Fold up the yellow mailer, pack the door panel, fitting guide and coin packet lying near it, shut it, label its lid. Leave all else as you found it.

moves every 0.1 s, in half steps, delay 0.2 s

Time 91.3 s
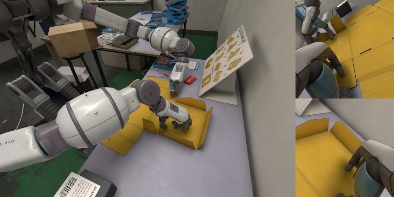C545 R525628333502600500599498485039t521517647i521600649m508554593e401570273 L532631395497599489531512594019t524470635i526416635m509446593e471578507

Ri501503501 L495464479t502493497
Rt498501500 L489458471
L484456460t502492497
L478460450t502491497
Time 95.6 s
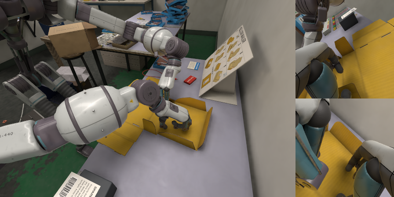C545 R525627333502600500599498485040t520517648i522601651m508554593e397569278 L514616366497599488531512594030t523478635i524408636m509446593e471577491

R409478542498502493500t502509487i502490489 L473472516507502498500i499497504
R402480544498504493500t501508493i501491495e447506471 L466480518507502498500t498499501
R403488546498504493500t500503501i500498500e449508476 L467490516507502498500t500499500
R406494545498502493500t501508497i502490496m500500497e452510481 L467498514507502498500t501501500
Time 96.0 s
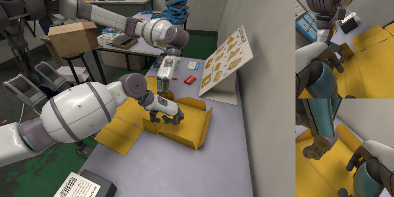C545 R513622337505600499599495485027t524525635i524592636m508554593e390569273 L512608370498600491532509594041t521484647i522400648m509446593e472572496

R404502549499502496500t500496499i500497499m500501500e456516487 L464502511509502499500
R405504547499502497500t500498499i500498500m500500501e461518490 L464502513509502499500
R404506549499502497500t500500501e464520494 L467508514507502498500
R404506549499502497500t500504500e467520497 L471514511507500498500
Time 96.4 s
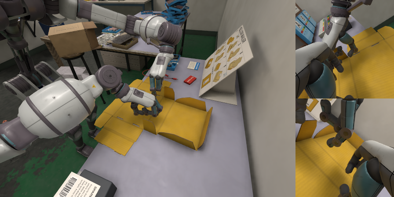C545 R493621346510599498598489483016t524532633i526583634m508554591e379572268 L505606373499600496533504594042t522484647i521399649m509446593e472570499

R404508551499502497500t500504499i500496499m500500499e468524499 L478524507
R404508549499504497500t501510496i502489496m500500496e471526505 L485532505504502499500
R404508549499504497500t500501500i500499500m500501500e474528508 L490548503
R404508551499502497500i499504502m500500502e478530509 L496562501
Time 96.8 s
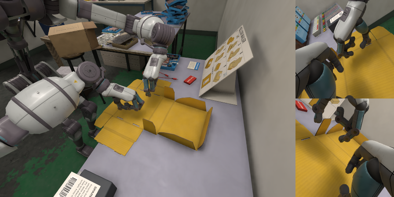C545 R472622356513599497597486481016t524532633i526583635m508554593e372576267 L499609376501600501533499594042t522485647i521399649m509446593e471570502

R404510549499502497500e479536512 L497576501
R409512546499502497500e479538516 L500572500
R432526535i500501500e481534517 L500548500
R460538522e482528515
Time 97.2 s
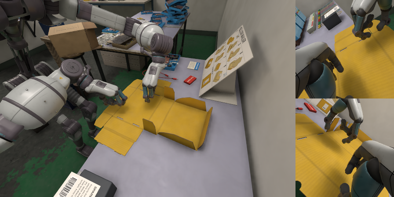C545 R452623365516599496596483479014t524533633i526583635m508554593e366582269 L498621376501600502534497594042t522485647i521399649m509446593e469575502

R482532509e488516509
Re495504502
hold
hold
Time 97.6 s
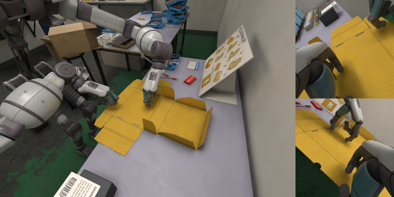C545 R442629370517598496596483479015t524533633i526583635m508554593e362588271 L498626376501600502534498594042t522485647i521399649m509446593e468577502

L500506500
L499524502496500501500
L499542502492500504500
L501538504
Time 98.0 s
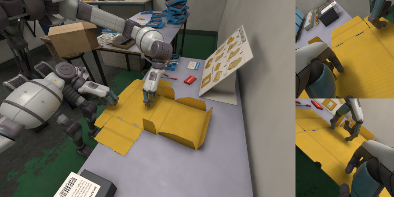C545 R442629370517599496596483479015t524533633i526584635m508554593e362588271 L498627376501600502534498594042t522485647i521399649m509446593e468577502

R502502501 L499536502499500502500
L500536500i500501500
Lt500501501
R504504499
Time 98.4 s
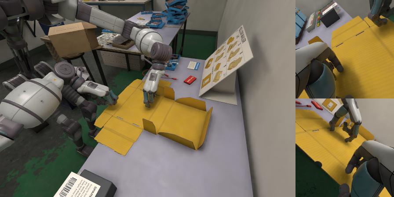C545 R441629370517598496596483479015t524533633i526584635m508554593e362588271 L498628376501600498534501594041t521484647i521398649m509446593e466579503

R506510502500502500500 L499538502i500501501
R505516504 L499540502t500501501
R507520505 Li500502501
R508518503 L501538503t500502501
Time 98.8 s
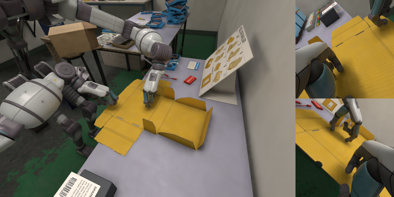C545 R442630371517598496596483479015t524533633i526584635m508554593e362589272 L498628376501600499534500594041t522484647i521399648m509446593e466579502

R517512495502500501500
R523506489
R520502490
Lt500502501
